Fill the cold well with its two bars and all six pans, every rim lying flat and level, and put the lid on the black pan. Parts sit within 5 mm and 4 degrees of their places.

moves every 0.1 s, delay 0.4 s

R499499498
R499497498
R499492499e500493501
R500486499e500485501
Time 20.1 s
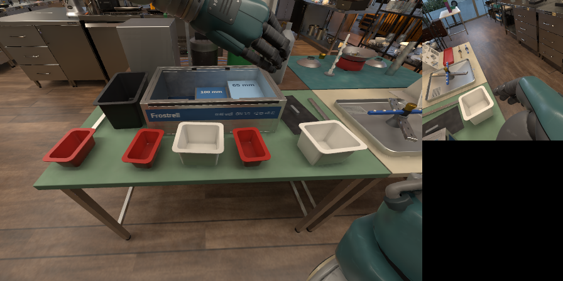C545 R518525340542564565583501445096t515488623i521606624m504606625r487607622l472604602e539478276 E480544

R500479499e500479501
R499474498e501478500
R499471498e501478500
R499474498e501478500
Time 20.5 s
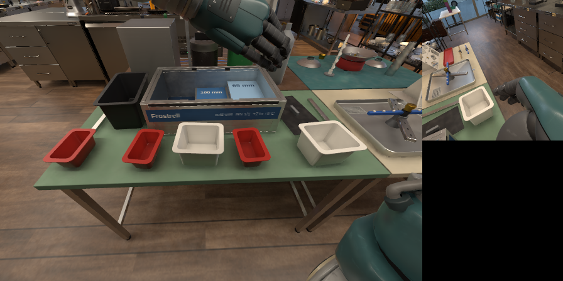C545 R518524340542564565583501445096t515488623i521606624m504606625r487607622l472604602e539479276 E480544

R500477499e500478501
R499478499e500478501
R499478498e500478501
R499479498e500478501
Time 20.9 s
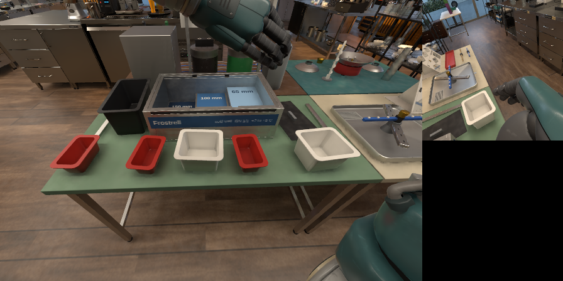C545 R518523340542564565583501445096t515488623i521606624m504606625r487607622l472604602e540479276 E480544

R499478498e500478501
R499477499e500478501
R499477498e500478501
R500478498e500478501
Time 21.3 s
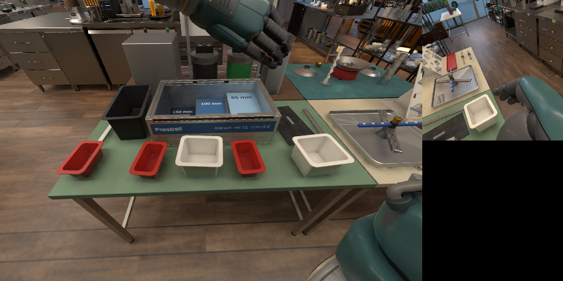C545 R518523340542564565583501445096t515488623i521606624m504606625r487607622l472604602e540479276 E480544

R500482498e500478502
R499488499e500483502
hold
R499499498
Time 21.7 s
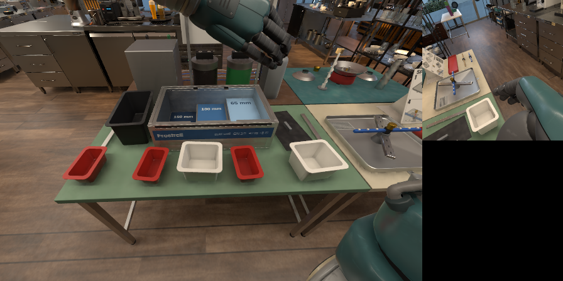C545 R518523340542564565583501445096t515488623i521606624m504606625r487607622l472604602e539479276 E480544

hold
hold
hold
E501500
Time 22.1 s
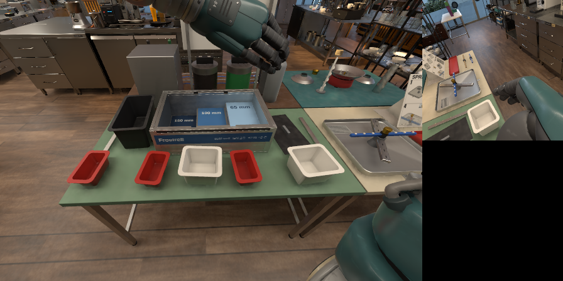C545 R518525340542564565583501445096t515488623i521606624m504606625r487607622l472604602e539478276 E480544

E514503
E538509
E563515
E574517
E562514
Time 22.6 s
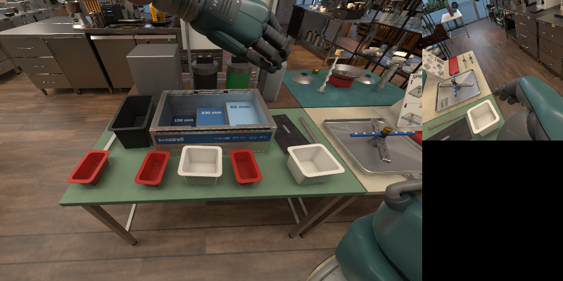C545 R519525340542564565583501445096t515488623i521606624m504606625r487607622l472604602e539478276 E480544

hold
hold
hold
hold
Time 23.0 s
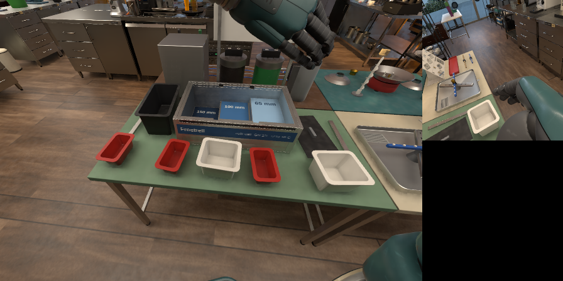C547 R539524334554564556571501430096t515488623i521606624m504606625r487607622l472604602e548477268 E491547

hold
hold
hold
Rm500498500
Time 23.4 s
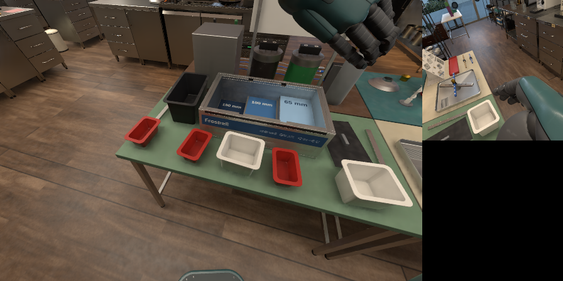C549 R553523328560564548561501421096t515488623i521606624m504606625r487607622l472604602e552476261 E498549

Ri498500500m500481499r500489501l500498501
Ri496500500m500456485r500458494l502476507
Ri495500500m502445462r502437467l506446496
Rm502458456r503449447l507439468
Ri498500500m502482469r502476456l505461455
Rr501496479l501489465
Rm500499494l500501483
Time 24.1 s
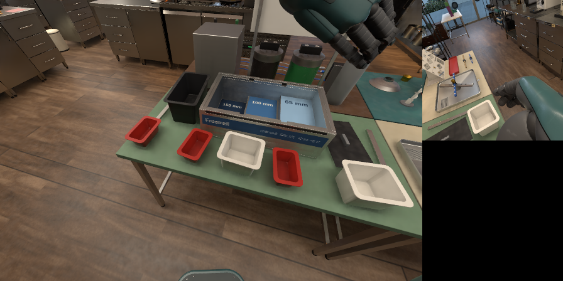C549 R553523328560564548561501421092t515488623i519606624m504584623r487591622l472598605e552476261 E498549

Ri500499500m500500495r500501495
R503504501500499500500t500506501i500494501l501500497
R509511504498496500500t500511501i500489501
R517520509497493502500t500512501i500485501
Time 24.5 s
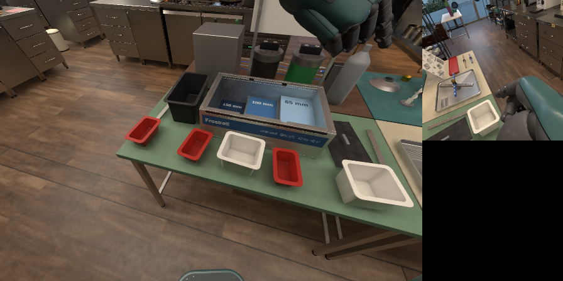C549 R553523328560564548561501421072t515488623i516605624m506544579r490540571l478538566e552476261 E498549

R525528513497489504500t500513500i500486500e536513508
R528532514497486507500t500513500i500487500e552520508
R527531513498484510500t500513500i500487500e563528506
R524526511500483511500t500513500i500494500e566534502
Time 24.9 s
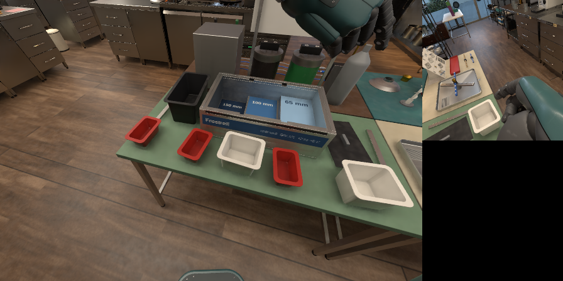C549 R555525329559564548563500422063t515494624i516599625m506544574r490540566l479539560e554477262 E498549

R521523509502484512500t500504500i500495500e565541499
R519521508503484512500t500503500e562546496
R519521509503484512500t500502500e558551494
R519521509503484512500t500503500e554556491
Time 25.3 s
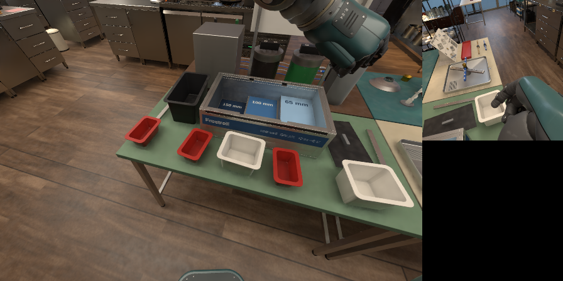C549 R565537335544571555576504435038t515509624i516581625m506544574r490540566l479539560e572484264 E498549

R520521508503484512500t500507499i500492499m500500499r500500499l500500499e548559488
R520522509504484511500t500501500i499499500m500499500r500499500e542561485
R522524509504483511500t500507499i500493499m500500499r500500499e535560481
R524528512503483510500t500498501i500503501m500500501r500500501e530560478
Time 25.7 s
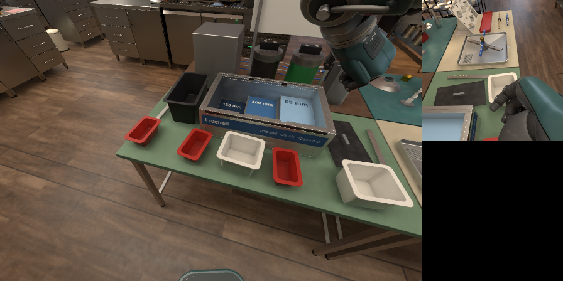C549 R572546340517575564587520454029t515516624i516576625m506544574r490540566l479539560e597502263 E498549

R528531514503482508500t500498500e523556477
R532537517502484503500m500500501l500500501e516545479
R534540519500487498500e509532487
R533540520496492491500
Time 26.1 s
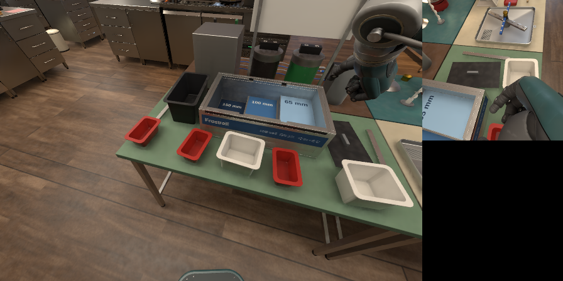C549 R579555345490572568590536476023t515520624i515573625m506543574r490540566l479539559e614525258 E498549

R531538520493496486500
R527535519492500482500e495497519
R524532517491502481500e492496526
R524532517490503481500e490496530
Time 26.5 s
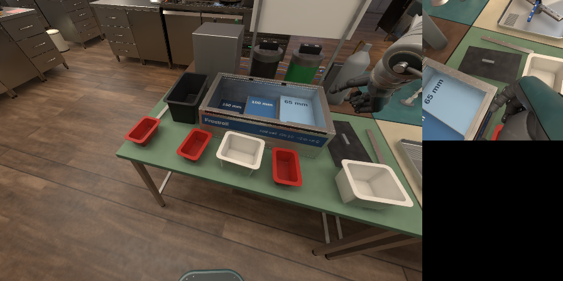C549 R591569352470570565591542497026t515518624i516575626m506543574r490540567l479539560e620543251 E498549

R526533518489502482500e489499531
R528535519490500486500e489502529
R528535518491497491500e491505523
R525529515493496495500
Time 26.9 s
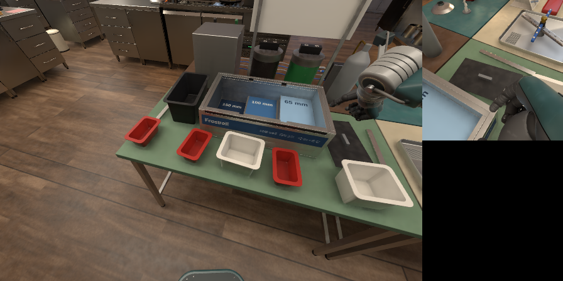C549 R603584360485581557598521496026t515518624i516575626m506543574r490540567l478539560e619543257 E498549

R518521510496495498500
R509511506
R503504501500498500500
hold
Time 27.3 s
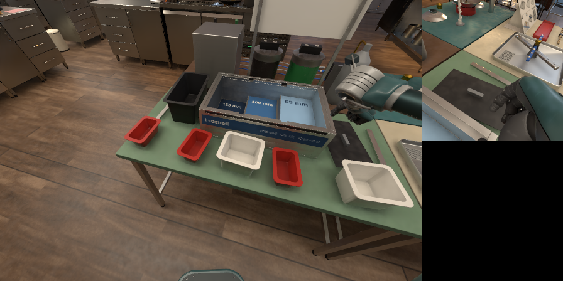C549 R615599367501590544600501495026t515518624i516575626m506543574r490540567l478539560e615543268 E498549

hold
hold
hold
hold
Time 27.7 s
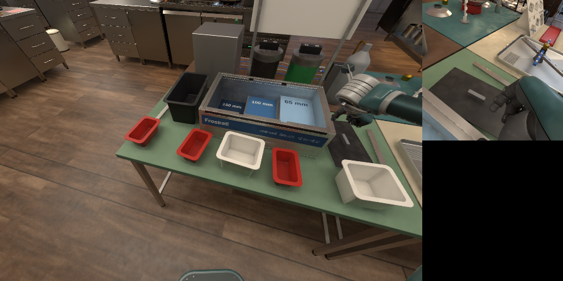C549 R621605370500591541600500500026t515518624i516575626m506543574r490540567l478539560e614545270 E498549

R497498499
hold
hold
R499499498
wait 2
R499499499 B503498497
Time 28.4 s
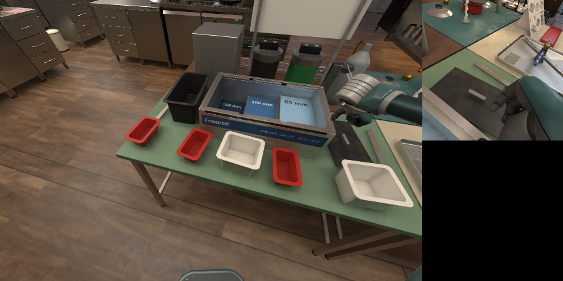C549 R620605370500591541600500500026t515518624i516575626m506543574r490540567l478539560e614545270 E498549

B510494490
B521487480
B532479470
B541473461
B547468455
B551466451
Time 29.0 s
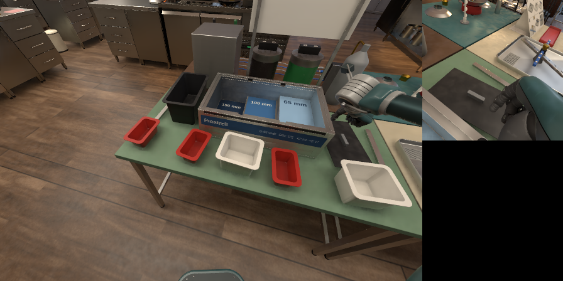C549 R620605370500591541600500500026t515518624i516575626m506543574r490540567l478539560e614545271 E498549

B552465450
B550466451
B546469455
B540473460
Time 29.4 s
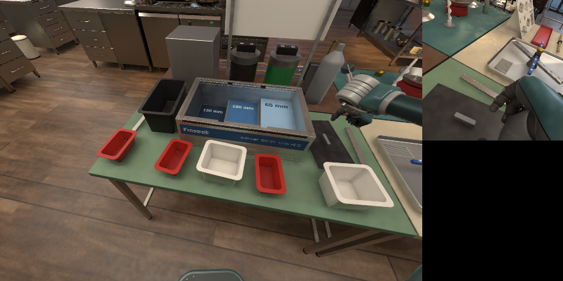C549 R621606370500591541600500500026t515518624i516575626m506543574r490540567l478539560e614545271 E498549

B532479468
B523485477
B512492488
hold
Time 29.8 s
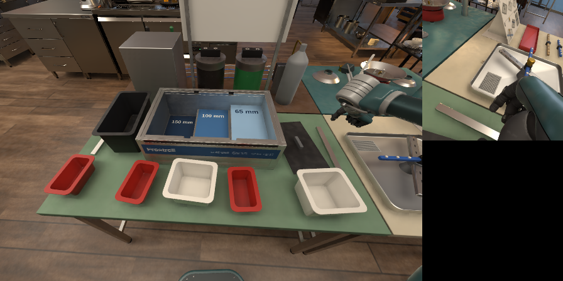C549 R620605370500591541600500500026t515518624i516575626m506543574r490540567l478539560e614545269 E498549

hold
hold
hold
hold
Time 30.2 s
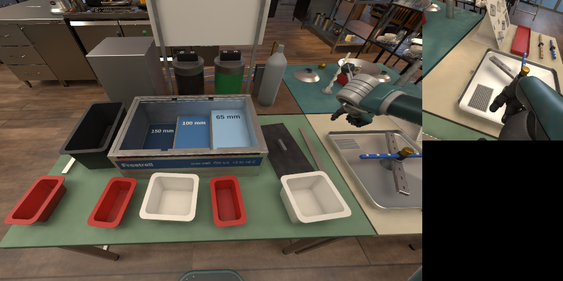C549 R620605369500591541600500500026t515518624i516575626m506543574r490540567l478539560e613545269 E498549

hold
hold
hold
R498507499
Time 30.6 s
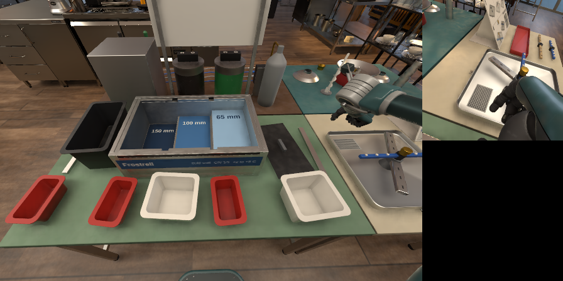C549 R620605370500591541600500500026t515518624i516575626m506543574r490540567l478539560e614545270 E498549

R498518499
R497531499
R497540499e497518510
R496548499
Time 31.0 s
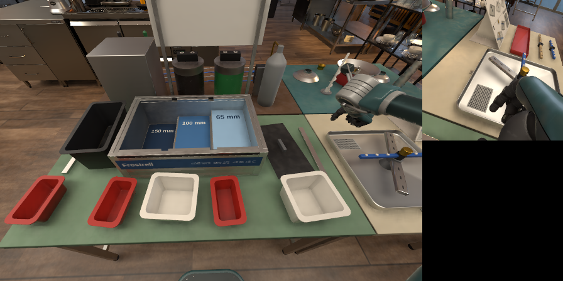C549 R620605370500591541600500500026t515518624i516575626m506543574r490540567l478539560e614545270 E498549

R496553499
R495554499
R495553499
R496549499
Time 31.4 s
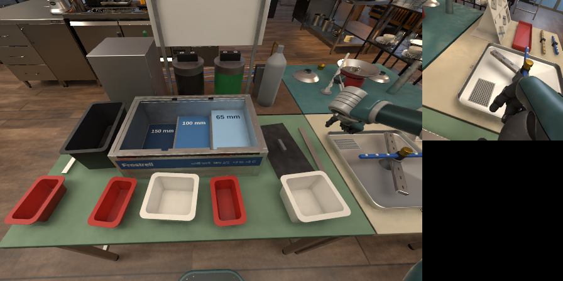C549 R619616370500591541600500500026t515518624i516575626m506543574r490540567l478539560e613548273 E498549

R497543499
R497532499
R497521499
R498510499
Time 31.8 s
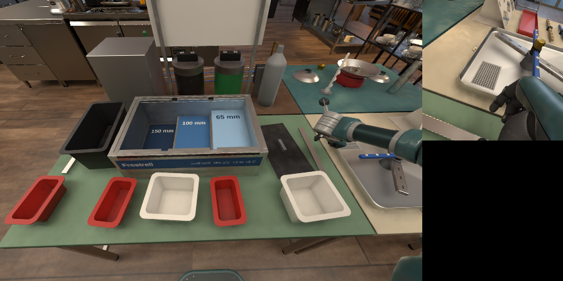C549 R618639370500591541600500500026t515518624i516575626m506543574r490540567l478539560e610556278 E498549

hold
hold
hold
R499500499
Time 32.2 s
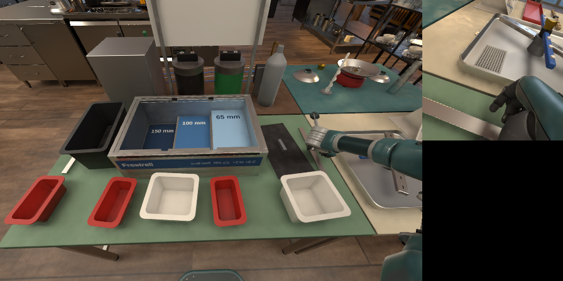C549 R617653371500591541600500499026t515518624i516575626m506543574r490540567l478539560e606563283 E498549

R498502498
R498504498
R498504498
R499504498
R499504498
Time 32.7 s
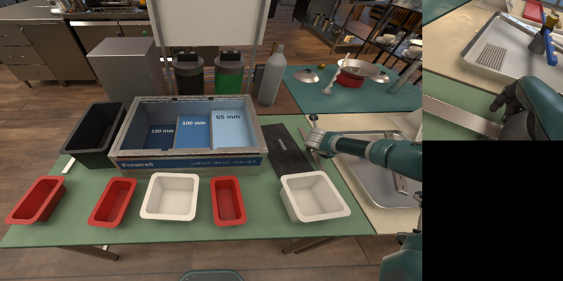C549 R617654371500591541600500499026t515518624i516575626m506543574r490540567l478539560e606563283 E498549

R499504498e496502506
R499504499
R499499499
hold
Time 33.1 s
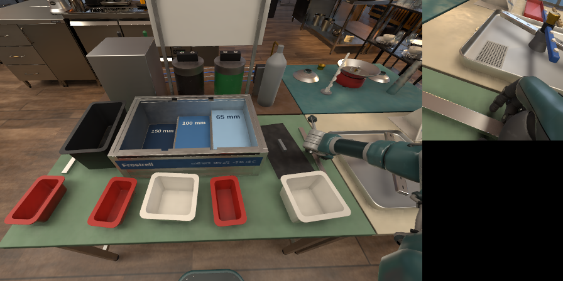C549 R617656370500591541600500499026t515518624i516575626m506543574r490540567l478539560e605564284 E498549

Rt499500501
hold
hold
hold
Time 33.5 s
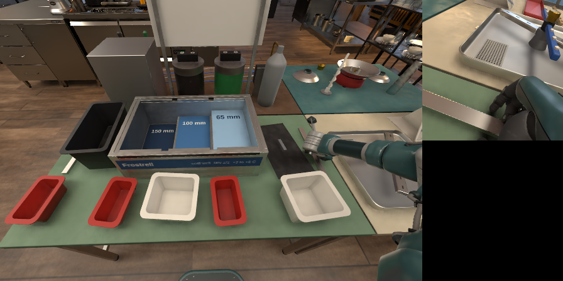C549 R617657370500591541600501499026t515518624i516575626m506543574r490540567l478539560e605564285 E498549

Rt499501500i499498500
Rt500506500i500494500
R499499499
R499499499500500499500t500506499i500493499
Rt499506499i499493499
Rt499505500
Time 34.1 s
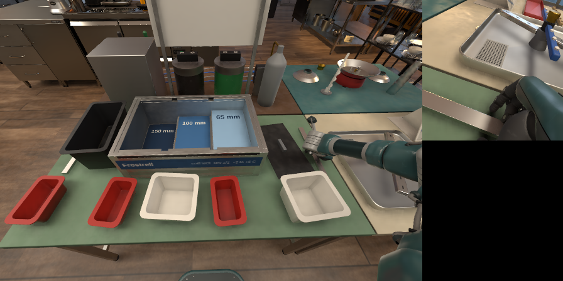C549 R617657370500591541600501499025t515519625i515574626m506543574r490540567l478539560e605564285 E498549

Ri500496500
Rt500503500i500501500
Rt500505500
Rt500504499i500496499r500500499l500500499
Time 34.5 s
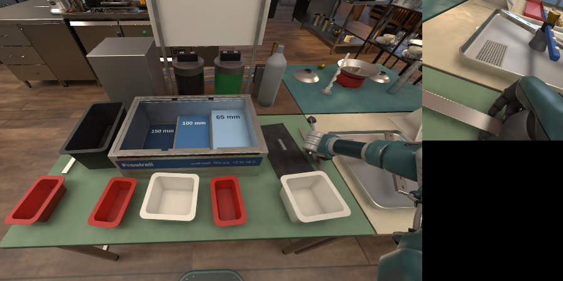C549 R617657370500591541600500499013t515526624i515566625m506543574r490540567l478539560e605564285 E498549

Rt500508498i501490498m500500498r500500497l501500498
Rt501512496i502485496m500500497l501500497
Rt501511497i502488497m500500497r500500497
Rt500507498i501493498m500500497r500500497l501500497
Rt500505499i501495499m500500497r500500497
Rm500500497r500500497l500500498
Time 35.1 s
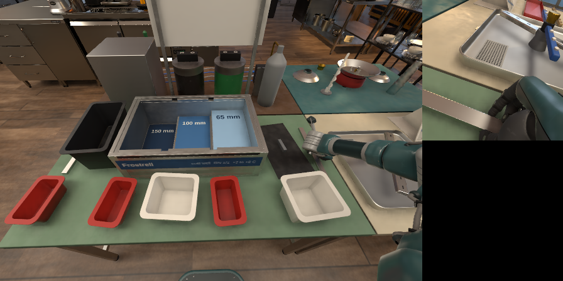C549 R617657370500591541600500499009t515530624i515565625m506543573r490540565l479539559e605564285 E498549

Rm500500497l500501498
Rm500500497r500501498
hold
hold
R499491499
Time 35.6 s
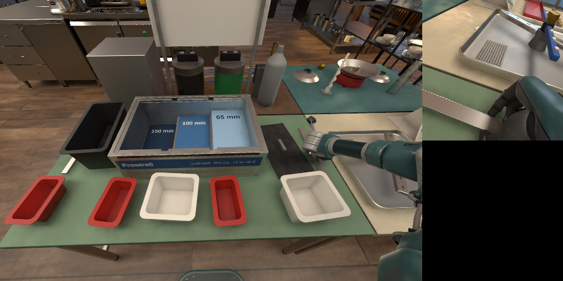C549 R617657370500591541600500499010t515530624i515565625m506544568r490540560l479540554e605564285 E498549

R499482500m500501499r499501499
R500471503500500502500t501506498i501493498l500501499
R501463507500499504500i500494498
R502455512500499506500t502507498i501493498r500501499
R503450516500499507500t501509498i501492498m500500499r500501499l500500499
R503448518500500508500t501510498i501490498m500500498r500501498
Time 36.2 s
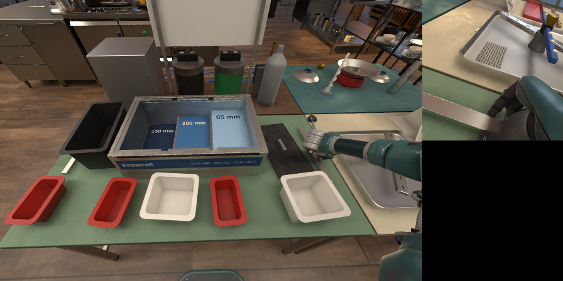C549 R616654370500591541600500499010t515530624i515565625m506544566r490541559l479540554e606563284 E498549

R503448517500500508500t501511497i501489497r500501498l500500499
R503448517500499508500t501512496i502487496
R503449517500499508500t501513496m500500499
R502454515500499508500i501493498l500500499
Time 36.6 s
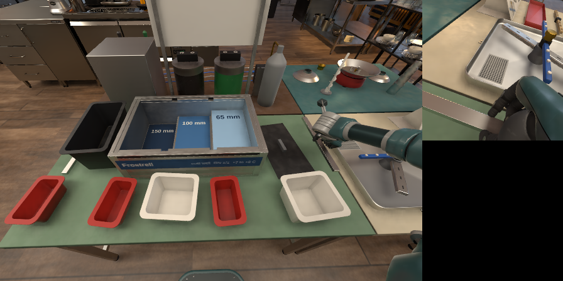C549 R617638375493591540600507501010t515530624i515564625m506545565r490542558l478541553e608557280 E498549

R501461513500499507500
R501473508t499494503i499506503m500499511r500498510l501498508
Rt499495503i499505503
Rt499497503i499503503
